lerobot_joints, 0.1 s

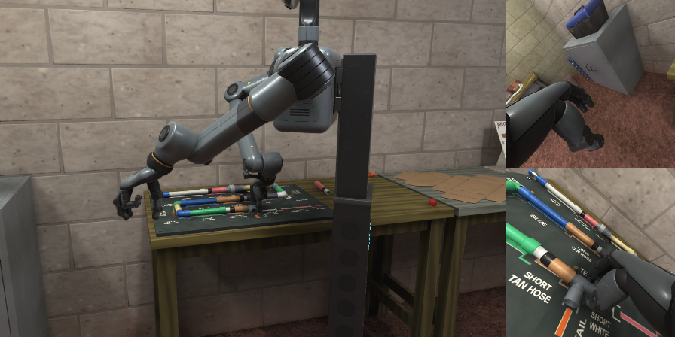R joints 71 23 -122 113 -132 91 3, 248 -133 29, 1 1 -100, 52 -85 0, 19, tips 17 28 123, 25 63 125, 6 63 124, -14 43 56. L joints -59 82 17 128 30 -31 58, 384 456 184, 0 1 -100, -99 -14 0, 56, tips 16 -11 123, 27 -83 124, 6 -83 124, -13 -40 67. Torso joints 783. Base. Camera -176 1362 543, 28 -93 -23, -96 -28 0
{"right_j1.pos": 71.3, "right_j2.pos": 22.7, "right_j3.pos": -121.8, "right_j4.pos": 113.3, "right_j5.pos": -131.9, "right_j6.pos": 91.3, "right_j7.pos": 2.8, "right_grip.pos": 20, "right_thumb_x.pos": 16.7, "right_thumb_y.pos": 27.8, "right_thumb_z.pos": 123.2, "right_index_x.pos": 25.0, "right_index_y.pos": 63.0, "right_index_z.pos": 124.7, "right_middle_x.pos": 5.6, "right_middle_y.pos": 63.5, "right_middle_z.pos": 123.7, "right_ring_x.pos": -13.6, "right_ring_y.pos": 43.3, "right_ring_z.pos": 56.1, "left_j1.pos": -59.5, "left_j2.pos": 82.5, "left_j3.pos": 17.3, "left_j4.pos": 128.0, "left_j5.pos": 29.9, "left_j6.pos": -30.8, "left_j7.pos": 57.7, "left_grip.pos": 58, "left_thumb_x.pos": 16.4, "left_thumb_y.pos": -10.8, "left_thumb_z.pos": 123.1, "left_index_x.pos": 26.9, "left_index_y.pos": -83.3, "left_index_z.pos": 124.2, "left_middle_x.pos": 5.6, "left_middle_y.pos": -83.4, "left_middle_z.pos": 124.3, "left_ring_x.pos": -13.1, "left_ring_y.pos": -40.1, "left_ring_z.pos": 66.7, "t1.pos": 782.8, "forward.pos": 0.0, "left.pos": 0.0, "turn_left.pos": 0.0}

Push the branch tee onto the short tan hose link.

{"right_j1.pos": 71.6, "right_j2.pos": 22.7, "right_j3.pos": -120.5, "right_j4.pos": 111.3, "right_j5.pos": -130.5, "right_j6.pos": 90.7, "right_j7.pos": 1.2, "right_grip.pos": 4, "right_thumb_x.pos": 21.9, "right_thumb_y.pos": 59.1, "right_thumb_z.pos": 110.4, "right_index_x.pos": 24.0, "right_index_y.pos": 45.8, "right_index_z.pos": 118.6, "right_middle_x.pos": 5.6, "right_middle_y.pos": 49.8, "right_middle_z.pos": 117.4, "right_ring_x.pos": -13.5, "right_ring_y.pos": 43.3, "right_ring_z.pos": 56.0, "left_j1.pos": -59.2, "left_j2.pos": 82.7, "left_j3.pos": 17.1, "left_j4.pos": 127.8, "left_j5.pos": 30.0, "left_j6.pos": -30.7, "left_j7.pos": 57.8, "left_grip.pos": 59, "left_thumb_x.pos": 16.3, "left_thumb_y.pos": -10.7, "left_thumb_z.pos": 123.1, "left_index_x.pos": 27.3, "left_index_y.pos": -83.3, "left_index_z.pos": 124.3, "left_middle_x.pos": 5.6, "left_middle_y.pos": -83.7, "left_middle_z.pos": 124.3, "left_ring_x.pos": -13.1, "left_ring_y.pos": -40.1, "left_ring_z.pos": 66.8, "t1.pos": 782.6, "forward.pos": 0.0, "left.pos": 0.0, "turn_left.pos": 0.0}
